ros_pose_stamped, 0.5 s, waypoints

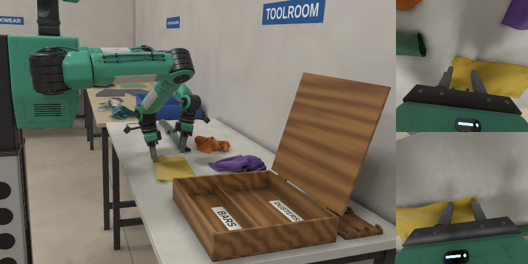R 444 119 865, 19 0 -98, 2 100 0, 44. L 564 122 900, -17 0 -99, -9 -100 1, 44. Base. Camera 175 -1433 1378, 28 93 -24, 96 -28 4
right_pose: {position: {x: 0.4436, y: 0.1195, z: 0.8653}, orientation: {x: 0.010, y: 0.996, z: 0.001, w: 0.093}}
right_gripper: {position: 0.0440}
left_pose: {position: {x: 0.5641, y: 0.1218, z: 0.9004}, orientation: {x: 0.995, y: -0.048, z: -0.084, w: 0.002}}
left_gripper: {position: 0.0442}
base: {forward: 0.0000, left: 0.0000, turn_left: 0.000}

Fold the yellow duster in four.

right_pose: {position: {x: 0.4434, y: 0.1193, z: 0.8637}, orientation: {x: 0.010, y: 0.996, z: 0.000, w: 0.093}}
right_gripper: {position: 0.0442}
left_pose: {position: {x: 0.5552, y: 0.1173, z: 0.8703}, orientation: {x: 0.986, y: -0.141, z: -0.084, w: -0.010}}
base: {forward: 0.0000, left: -0.0001, turn_left: 0.000}
